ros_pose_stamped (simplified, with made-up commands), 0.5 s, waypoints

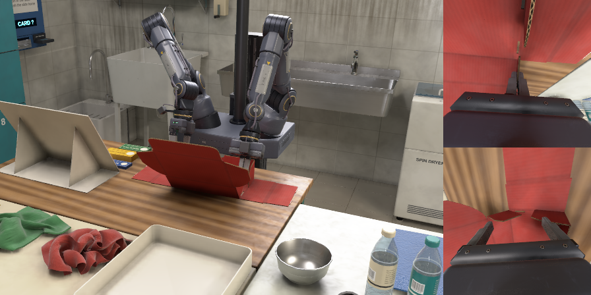R 487 -33 104, 33 2 -94, -94 -6 -33, 107. L 520 222 73, 52 3 -86, -6 100 -1, 2. Base. Camera 1903 726 751, -86 -36 -36, -39 92 2
right_pose: {position: {x: 0.4868, y: -0.0327, z: 0.1045}, orientation: {x: -0.717, y: 0.676, z: -0.115, w: 0.124}}
right_gripper: {position: 0.1067}
left_pose: {position: {x: 0.5203, y: 0.2222, z: 0.0726}, orientation: {x: -0.030, y: 0.963, z: 0.006, w: 0.268}}
left_gripper: {position: 0.0021}
base: {forward: 0.0000, left: 0.0000, turn_left: 0.000}

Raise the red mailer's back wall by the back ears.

right_pose: {position: {x: 0.4876, y: -0.0345, z: 0.0985}, orientation: {x: -0.717, y: 0.676, z: -0.116, w: 0.124}}
right_gripper: {position: 0.1077}
left_pose: {position: {x: 0.5085, y: 0.2193, z: 0.0666}, orientation: {x: -0.030, y: 0.941, z: 0.008, w: 0.338}}
left_gripper: {position: 0.0001}
